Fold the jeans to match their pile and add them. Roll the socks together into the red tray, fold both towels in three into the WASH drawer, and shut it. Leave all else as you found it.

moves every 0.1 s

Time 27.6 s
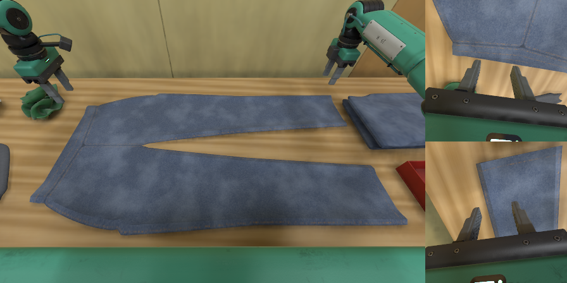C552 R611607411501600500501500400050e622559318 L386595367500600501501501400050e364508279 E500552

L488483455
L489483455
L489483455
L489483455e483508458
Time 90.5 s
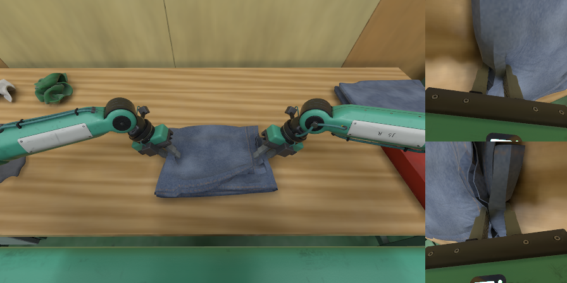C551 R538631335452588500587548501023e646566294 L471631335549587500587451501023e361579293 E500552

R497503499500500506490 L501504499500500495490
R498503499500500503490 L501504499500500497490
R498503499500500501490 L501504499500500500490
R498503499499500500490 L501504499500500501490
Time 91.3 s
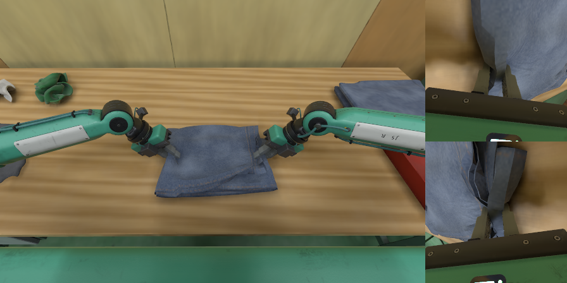C551 R538630335447585500585553501019e648567292 L471630335553585501585447501019e360580291 E500552

hold
hold
R497497498499500501500 L502497499500500499500
R495489498499500502500 L504489499500501498500
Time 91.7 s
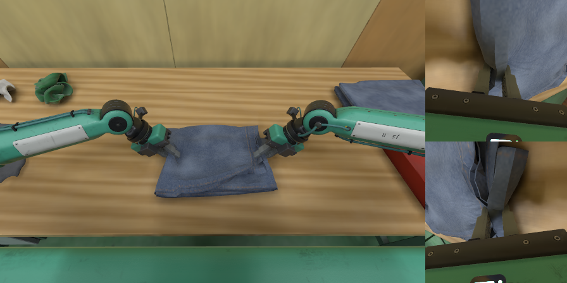C552 R537629335446584500584554500018e648567291 L471629334554584501584446501018e359580290 E500552

R494480499500500504500e501492500 L505481499500501497500
R494473499500500505500 L506474499500500495500
R496470499500500505500 L504470499500500495500
R498470501501500504500 L503469501500500496500e498490501
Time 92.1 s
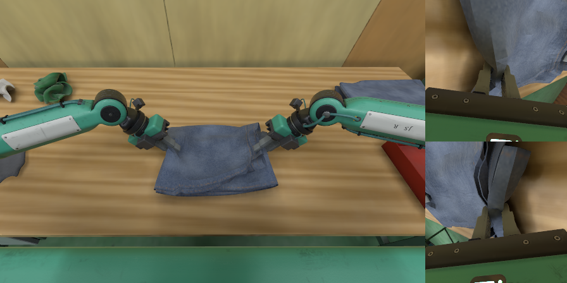C552 R535618335441581499581559500018e649563290 L473619334559581500581441500017e359577290 E500552

R499470504501500504500 L502469504500500496500e500488503
R499470506500500504500 L501471506500500496500
R499471509500500503500 L500472509500500497500
R499472511500500503500 L500472511500500497500
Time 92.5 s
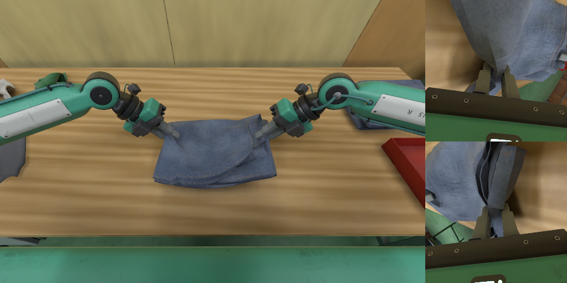C552 R535607338437578500578563500018e649560290 L474607337563578500578437501017e359573291 E500552

R499473513500500503500 L500472512500500497500
R499474513500500503500 L500474513500500497500
R500476513500500503500 L500476514500500497500
R500480513 L500480513
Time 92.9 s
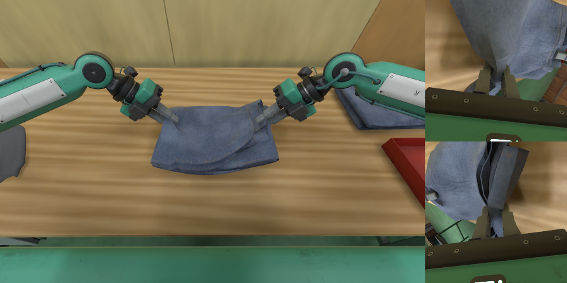C552 R535597344434575499575566500018e648559291 L474597343566575500575434501017e360571294 E500552

R500484511501500502500 L500484510501500498500
R500487508 L500487507
L500493503500500499500
R500496500 L500496501
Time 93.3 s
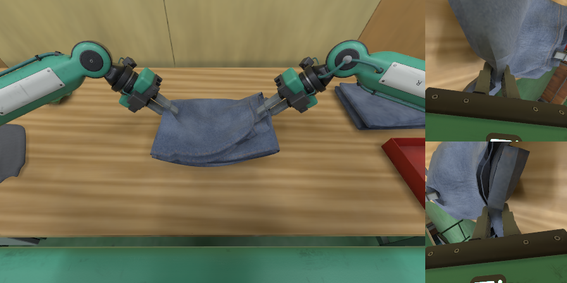C552 R534593347433575500575567501018e647558293 L474593346567574500574433500017e361570295 E500552

L499499499
hold
R501499499
hold
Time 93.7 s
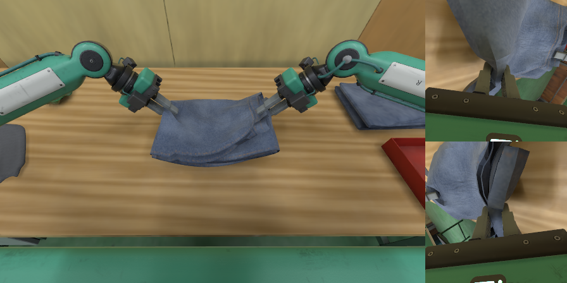C552 R534593347433575500575567501018e647558293 L474593346567574500574433500017e361570295 E500552

hold
hold
B500496500
B500489500
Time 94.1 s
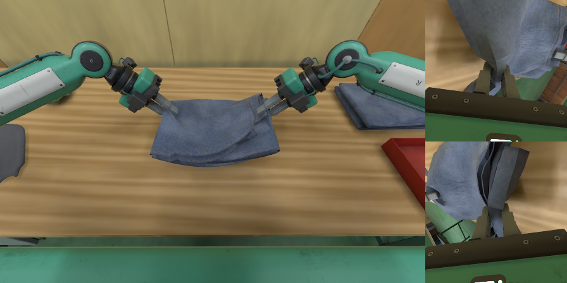C552 R535593347434575500575566501018e647558293 L474594346567574500574433500017e361570295 E500552

B500481500
R504499499500500501500 B500473500
B500466499
B500459499
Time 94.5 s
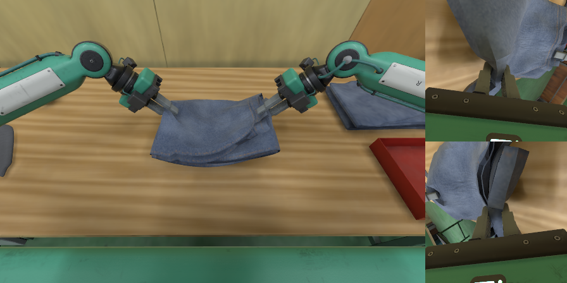C552 R535593347433574499574567501018e645558293 L474594346567574500574433500017e359570295 E500552

R501498498 B500453500
B500448500
B499442499
B499438499
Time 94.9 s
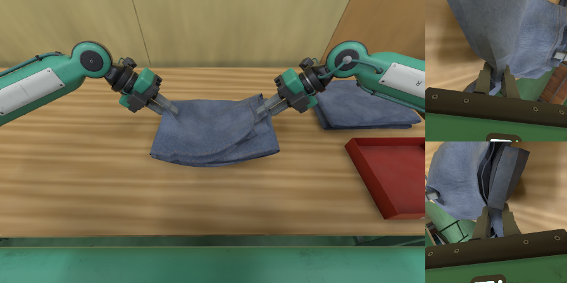C552 R534593347433574499574567501018e644558293 L474594346567574500574433500017e358570295 E500552

B500434500
B500431499
B500428499
R501498499 B500425499
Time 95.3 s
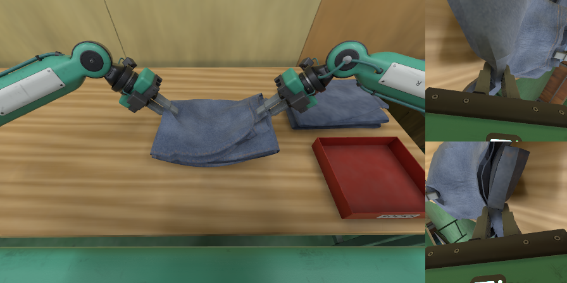C552 R534593347433574500574567501018e644558293 L474594346567574500574433500017e358570295 E500552

B500425500
B499425499
B499427499
B500429499
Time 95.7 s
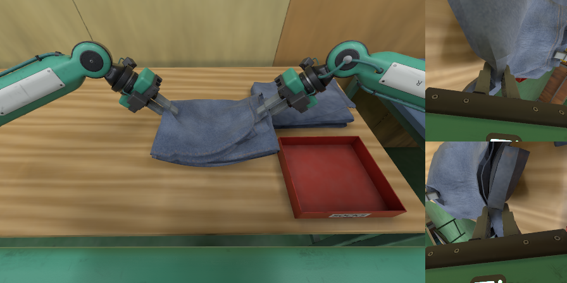C552 R534593347433574500574567501018e643558293 L474593346567575500575433500017e357570295 E500552

B500430499
B500434499
B499437499
B500441500
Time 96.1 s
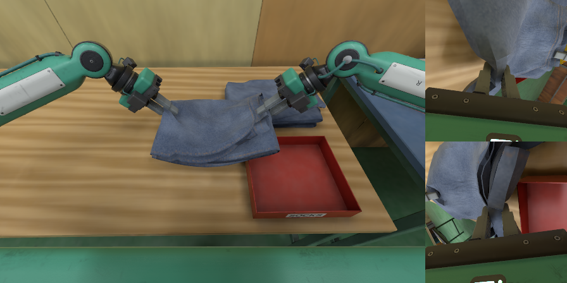C552 R534593347433574499574567501018e644558293 L474594346567575500575433500017e358570295 E500552

B500446500
L498498499 B500452500
B500459499
B500466499
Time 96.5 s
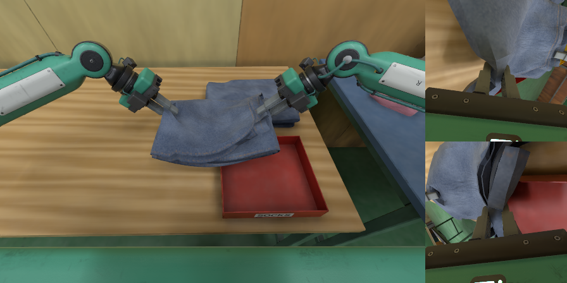C552 R534593347433574500574567501018e645558293 L474593346567575500575433500017e359570295 E500552

B500473500
B500479500
B500487500
hold
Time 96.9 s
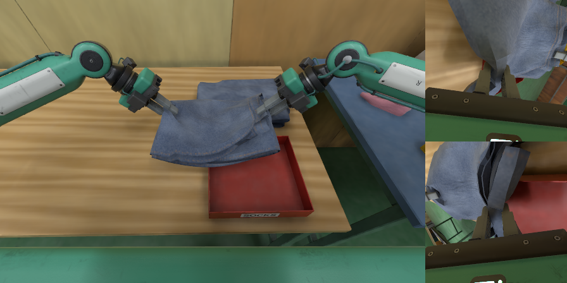C552 R534593347433574499574567501018e646558293 L474593346567575500575433500017e360570295 E500552

hold
hold
hold
hold
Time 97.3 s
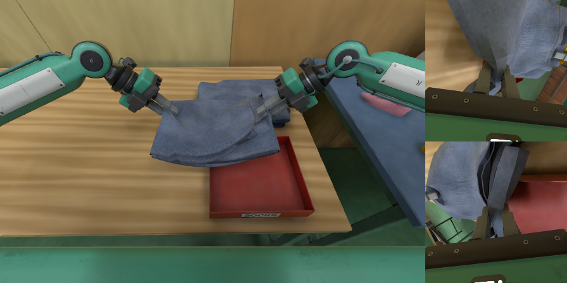C552 R534593347433574500574567501018e647558293 L474594346567574500574433500017e361570295 E500552

hold
hold
hold
L500499499
R500499499
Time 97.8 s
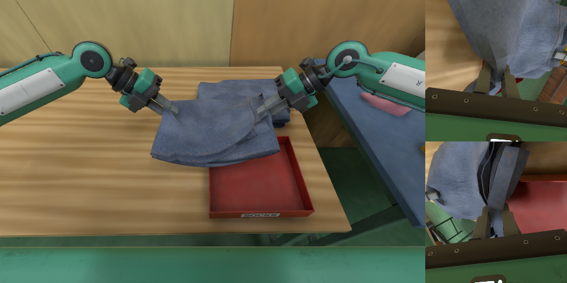C552 R534593347433574500574567501018e647558293 L474594346567574500574433500017e361570296 E500552

hold
R501498500 L499497500
R503495505 L501495505
R506493512 L505493512
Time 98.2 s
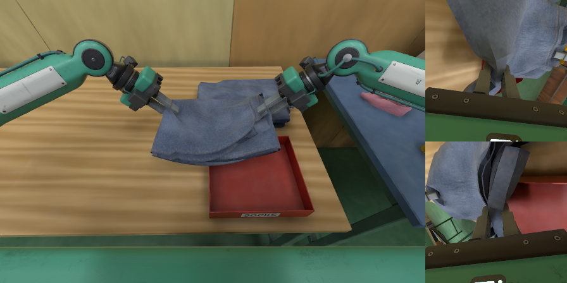C552 R535593349433574499574567501018e647558293 L475593348567574500574433500017e362570297 E500552

R509491520 L509492520
R511491525 L511491524
R512491527 L511490527
R513492527 L511491527
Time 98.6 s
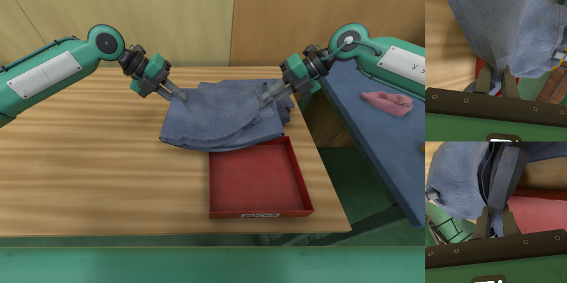C552 R539590359433574499574567501018e645558296 L479590359567575500575433500017e368570304 E500552

R513493527 L511493526
R513493528e491497512 L512494527
R513495527 L512495527501499500500
R514496527 L512496527e521496517
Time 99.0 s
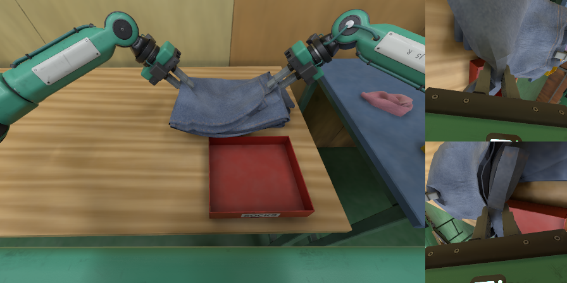C552 R544588370433574499574567501018e642557300 L484588369567575500575433501017e377569312 E500552

R514498527 L513497527e521496516
R513499527 L513499527
R513501526 L513501526
R514501527 L513501527
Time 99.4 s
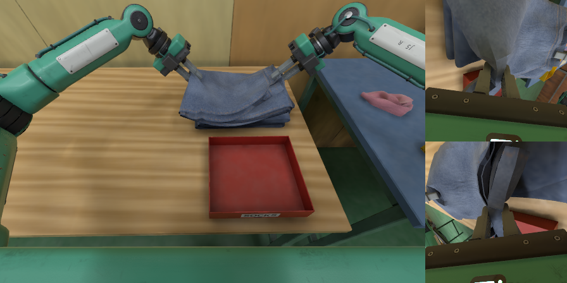C552 R549589382433574499574567501018e638558304 L490589381567575500575433501017e386568318 E500552

R514501526 L513502526
R514502526 L513503526
R514506525 L512506525
R513510522500500499500 L511509523
